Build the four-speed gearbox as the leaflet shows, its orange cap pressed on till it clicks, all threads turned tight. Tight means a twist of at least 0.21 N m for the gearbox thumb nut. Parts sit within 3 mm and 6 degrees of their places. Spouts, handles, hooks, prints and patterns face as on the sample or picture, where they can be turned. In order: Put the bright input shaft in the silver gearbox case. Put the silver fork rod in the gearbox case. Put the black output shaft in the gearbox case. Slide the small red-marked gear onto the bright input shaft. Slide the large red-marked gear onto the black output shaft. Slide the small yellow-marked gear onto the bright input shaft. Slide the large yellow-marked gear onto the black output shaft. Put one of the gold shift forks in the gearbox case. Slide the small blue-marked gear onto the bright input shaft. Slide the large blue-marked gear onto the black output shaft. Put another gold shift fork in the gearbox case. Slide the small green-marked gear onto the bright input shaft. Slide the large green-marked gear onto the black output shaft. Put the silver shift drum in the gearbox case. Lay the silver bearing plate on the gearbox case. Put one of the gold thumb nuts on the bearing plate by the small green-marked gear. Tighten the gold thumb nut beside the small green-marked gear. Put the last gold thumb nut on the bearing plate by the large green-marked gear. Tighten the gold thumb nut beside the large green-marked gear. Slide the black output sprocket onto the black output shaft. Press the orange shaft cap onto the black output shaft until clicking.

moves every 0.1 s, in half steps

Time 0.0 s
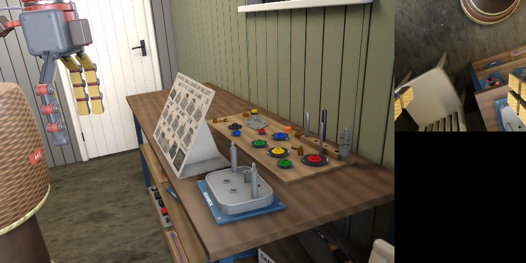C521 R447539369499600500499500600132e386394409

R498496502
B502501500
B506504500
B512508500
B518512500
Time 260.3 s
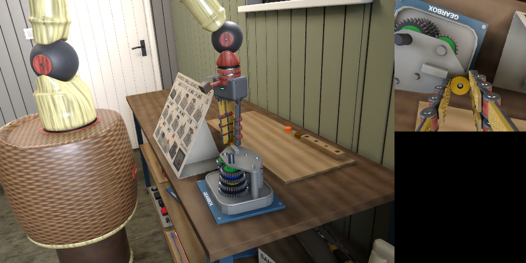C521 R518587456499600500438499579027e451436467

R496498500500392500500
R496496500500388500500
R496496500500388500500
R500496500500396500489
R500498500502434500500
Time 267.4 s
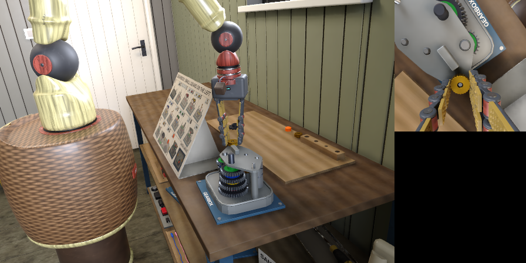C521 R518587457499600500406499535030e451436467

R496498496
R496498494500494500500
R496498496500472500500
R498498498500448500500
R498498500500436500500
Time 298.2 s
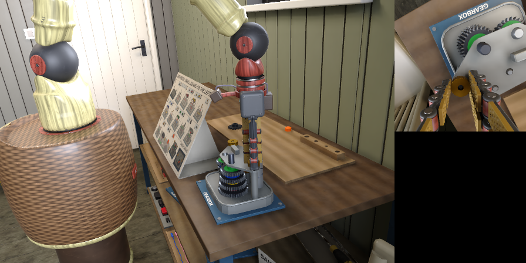C521 R526587420500600500522500598027e457443449

R498496502500608500500
R498496500500606500500
R498496500500606500500
R498496500500608500500
R498496500500608500500
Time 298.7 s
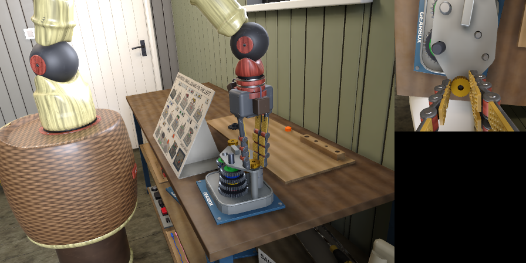C521 R526587420499600500594501534027e458443449

R498496500500606500500
R498496500500606500500
R498496500500608500500
R498496500500608500500
R498496500500606500500
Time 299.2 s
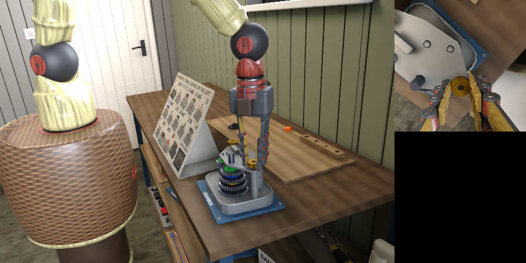C521 R526587421499600501580501439027e458443449

R498496498500606500500
R498496498500606500500
R496496498500608500500
R496496498500600500500
R496496498500562502500
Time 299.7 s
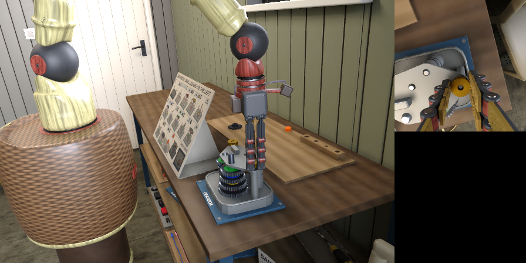C521 R526587420500600500498500400027e457443449

R496496500500522502500
hold
R496496500500500500500
hold
R498496500
hold
hold
hold
R498496500500500500500
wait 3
R498496500500500500510
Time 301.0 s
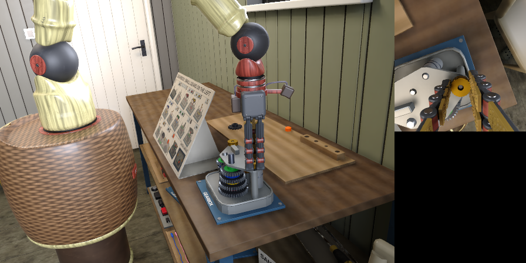C521 R526587420499600500493500400027e458443449

R496496500500498500509
hold
R496496500500498500500
R498498500500492500500
R498498500500456500500
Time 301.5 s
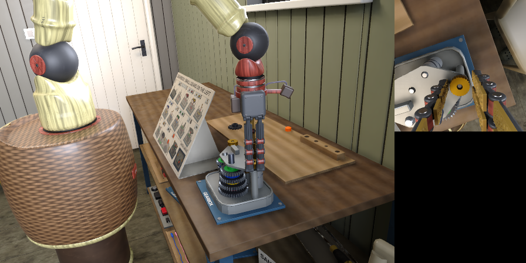C521 R526587420499600500496500400036e458443449

R498496502500416500500
R498496502500396500500
R498496502500392500500
R496496502500394500500
R498496502500394500500
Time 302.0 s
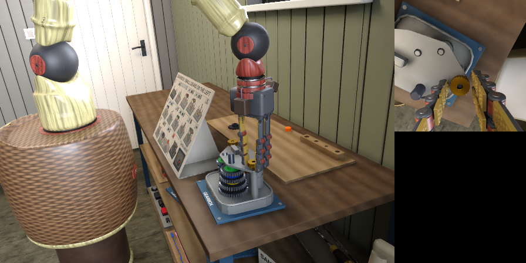C521 R526587420499600500576501435036e458443449

R498496502500394500500
R498496502500394500500
R498496502500394500500
R498496502502392500500
R498496500502392500500
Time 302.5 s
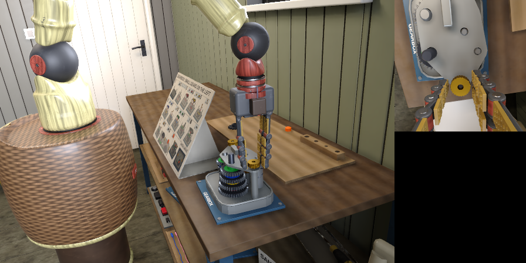C521 R526587420499600500596501529036e458443449

R498496500500394498500
R498496500500394498500
R496496502500394500500
R498496502500394500500
R498498502500394500500
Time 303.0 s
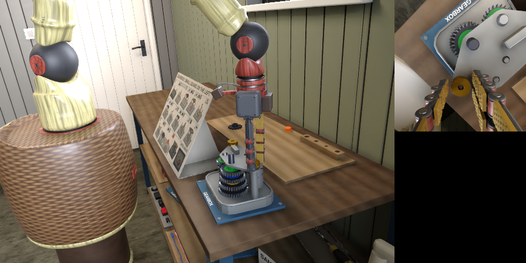C521 R526587420499600501528500596036e458443449

R498498502500394500500
R498496502500394500500
R498496502500392498500
R498496500500392498500
R498496500500394500500
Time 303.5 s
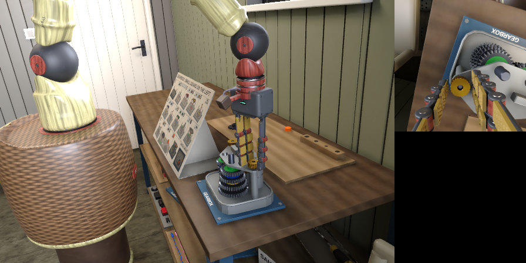C521 R526587420499600501434499575036e458443449

R498496502500394500500
R498496502500394500500
R498496502500394498500
R498496502500394498500
R496496502500394500500
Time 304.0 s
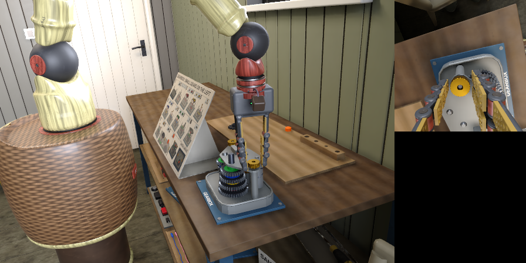C521 R526587420499600501401499486036e457443449

R498496502500394500500
R498496502500400500485
R498496502500436500500
R498496502500476498500
hold
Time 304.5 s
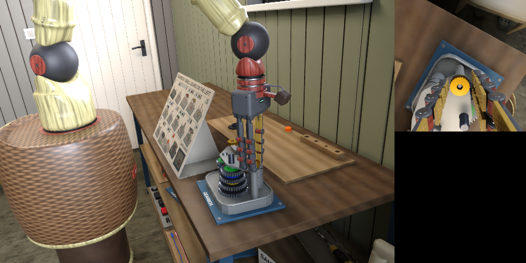C521 R526587420499600500433500426034e457443449

R498496500500500500500
R496496500
hold
hold
R496496500500500500490
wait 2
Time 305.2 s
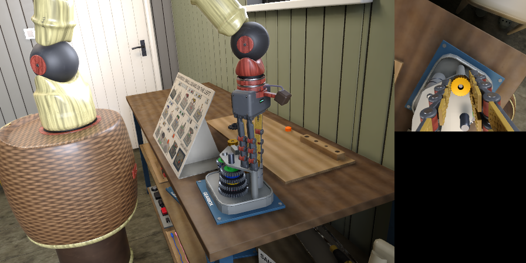C521 R526587420499600501433500426027e457443449

R496496498500546500500
R496496498500590500500
R496496500500606500500
R496496500500608500500
R496496500500610502500
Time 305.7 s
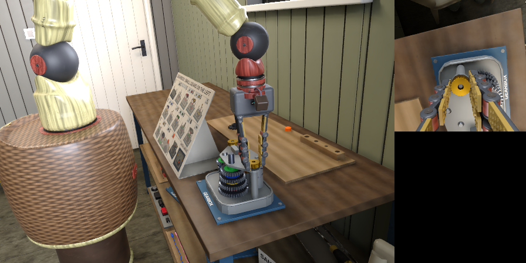C521 R526587420500600501400500498027e457443449

R496496500500610502500
R496496500500608502500
R496496500500608502500
R496496500500608502500
R496496500500606502500
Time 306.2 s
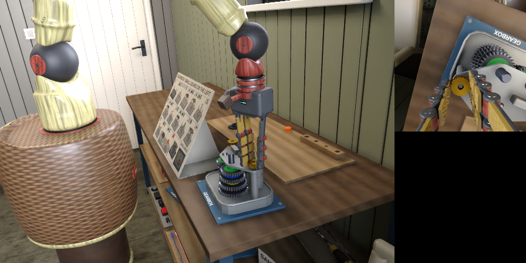C521 R526587420500600500445500584027e457443449

R496496502500606502500
R496496502500608502500
R496496502500608500500
R496496502500606500500
R496496502500606500500
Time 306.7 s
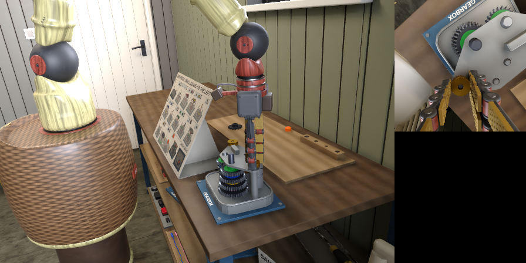C521 R526587420499600500541500591027e457443449

R498496502500606500500
R498496502500608500500
R498496500500608500500
R498496500500606500500
R498496500500606500500
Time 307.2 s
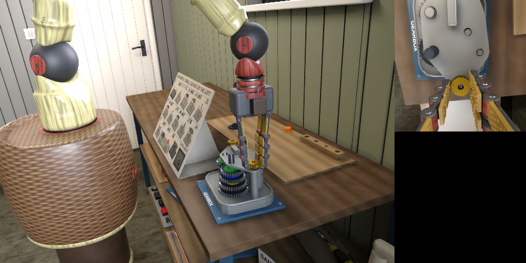C521 R526587420499600500599501515027e458443449

R498496500500608500500
R498496500500608500500
R498496500500606500500
R498496500500606500500
R498496500500608500500
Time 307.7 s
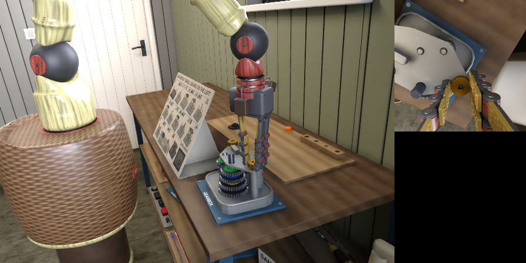C521 R526587420499600500566501425027e458443449

R498496500500608500500
R498496498500606500500
R498496498500598500500
R498496498500562500500
R496496498500524500500
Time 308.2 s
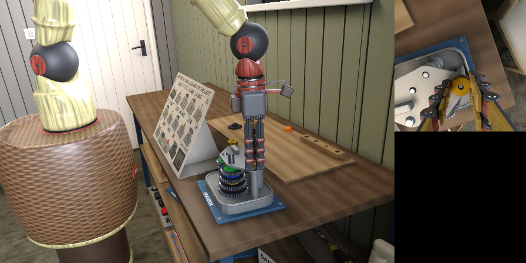C521 R526587421500600500495500400027e458443449

hold
hold
R498496500500500500500
hold
hold
hold
R498496500500500500500
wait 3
R498496500500498500510
R498496500500498500509
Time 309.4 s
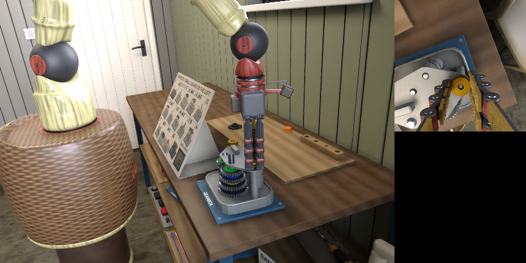C521 R526587421500600500493500400027e458443449

R498496498500496500500
hold
R496498500500492500500
R496498502500456500500
R498496502500416500500
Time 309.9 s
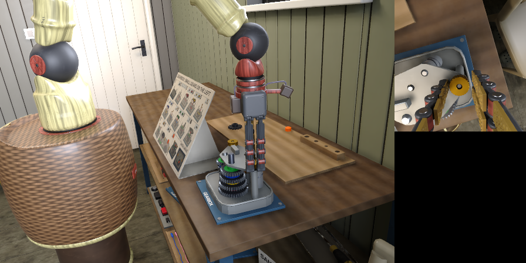C521 R526587420499600500508500400036e458443449

R498496502500398500500
R498496502500394500500
R498496502500392500500
R498496502500392500500
R498496502500394500500
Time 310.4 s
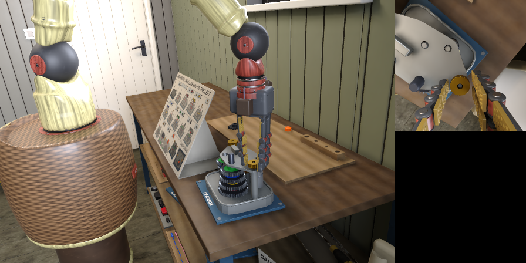C521 R526587420499600500588501452036e458443449

R498496502500394500500
R498496502500394500500
R498496502500394500500
R498496500500394500500
R498496500500394500500
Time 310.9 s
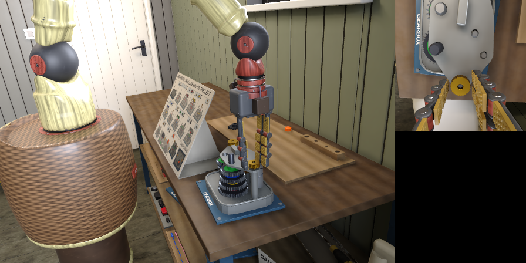C521 R526587420499600500588501547036e458443449

R498496502500394500500
R498498502500392500500
R498496502500392500500
R498496502500394500500
R498496502500394500500
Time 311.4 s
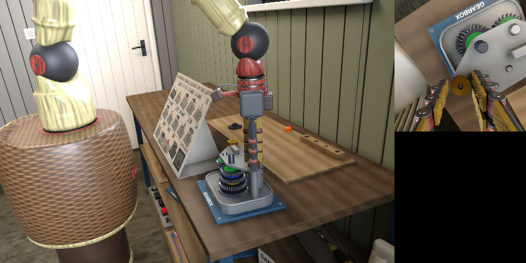C521 R526587420499600500508500600036e458443449

R496496500500394500500
R498496500500394500500
R498496502500394500500
R498498502500394500500
R498496502500394500500
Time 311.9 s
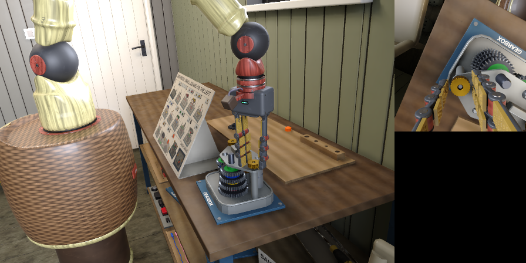C521 R526587420499600500421499561036e458443449

R498496502500394500500
R498496502502392500500
R498496502502392500500
R498496500500394498500
R498496500500394498500
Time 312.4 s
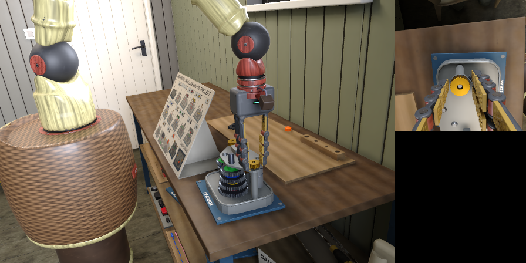C521 R526587420499600501406499466036e458443449

R496496502500400500485
R498496502500438500500
R498498502500476500500
hold
hold
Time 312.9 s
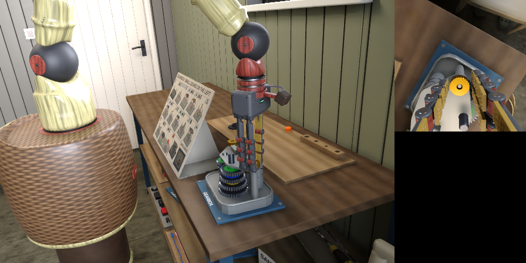C521 R526587420499600501433500426034e458443449

hold
hold
hold
hold
R496496500500546500500
